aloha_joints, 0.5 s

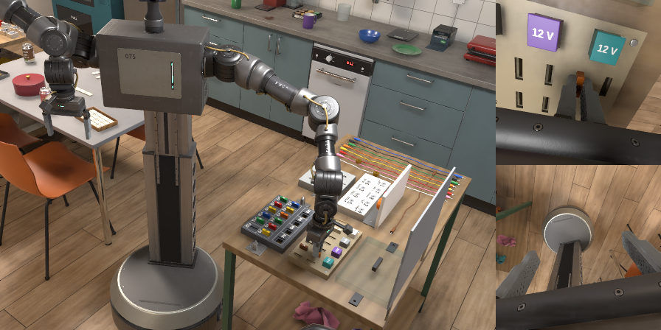R joints 138 26 -125 137 -52 22 -166, 379 -199 355, 0 0 -100, 0 -100 0, 110. L joints 68 65 -103 67 -56 4 -26, 433 619 14, 0 0 -100, 86 -50 0, 8. Torso joints 896. Base. Camera 1693 430 1169, -83 -4 -55, -9 99 6
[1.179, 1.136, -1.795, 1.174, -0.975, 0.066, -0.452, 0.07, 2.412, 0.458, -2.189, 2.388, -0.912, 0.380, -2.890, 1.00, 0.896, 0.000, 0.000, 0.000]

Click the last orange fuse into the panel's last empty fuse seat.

[1.262, 1.225, -1.756, 1.375, -1.086, -0.012, -0.371, 0.00, 2.413, 0.459, -2.189, 2.391, -0.912, 0.380, -2.889, 1.00, 0.896, 0.000, 0.000, 0.000]
